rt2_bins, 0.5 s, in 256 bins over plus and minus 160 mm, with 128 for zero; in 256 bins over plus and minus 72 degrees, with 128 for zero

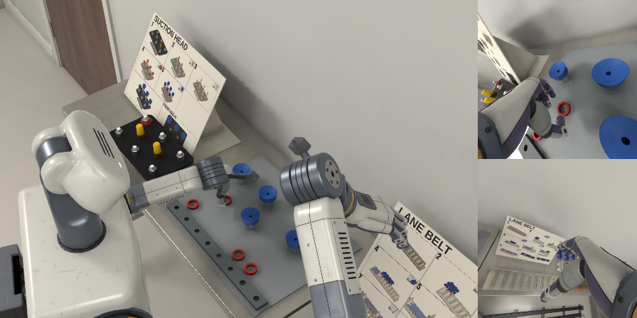R 500 -117 519, 0 0 -100, 100 0 0, 96, tips 15 -12 123, 21 106 124, 4 106 125, -13 107 122, -28 104 102. L 405 493 24, 0 0 -100, -35 -94 0, 28, tips 16 -17 106, 16 -76 108, 6 -44 74, -10 -40 66, -21 -39 60. Base. Camera 122 -775 1445, 18 69 -70, 96 -28 -3

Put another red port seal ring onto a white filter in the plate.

0 128 128 128 128 128 128 0 128 128 128 128 128 128 128 128 128 128 128 128 128 128 128 128 127 106 128 127 128 200 128 126 128 128 131 127 128 128 127 128 128 128 128 128 128 128 128 128
